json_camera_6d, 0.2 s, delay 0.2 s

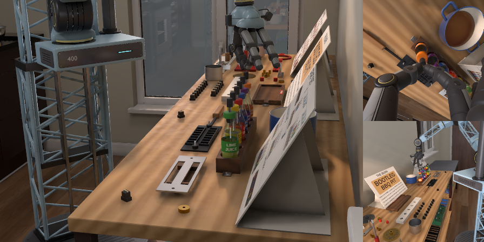R 199 -179 1650, 5 97 25, 44 20 -88, 0, tips 0 -12 175, 30 117 163, 0 9 177, -30 118 162. Base. Camera 546, -3 -95 -30
{"arm": {"position": [0.199, -0.179, 1.650], "rotation": [0.897, -0.156, 0.413, 0.438, 0.199, -0.877], "gripper": 0.000, "thumb": [0.000, -0.012, 0.175], "index": [0.030, 0.117, 0.163], "middle": [0.000, 0.009, 0.177], "ring": [-0.030, 0.118, 0.162]}, "base": [0.000, 0.000, 0.000]}

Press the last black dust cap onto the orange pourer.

{"arm": {"position": [0.141, -0.247, 1.644], "rotation": [0.898, -0.156, 0.412, 0.437, 0.198, -0.878], "gripper": 0.038, "thumb": [0.000, -0.033, 0.176], "index": [0.030, 0.125, 0.157], "middle": [0.000, 0.031, 0.178], "ring": [-0.030, 0.125, 0.156]}, "base": [0.000, 0.000, 0.000]}
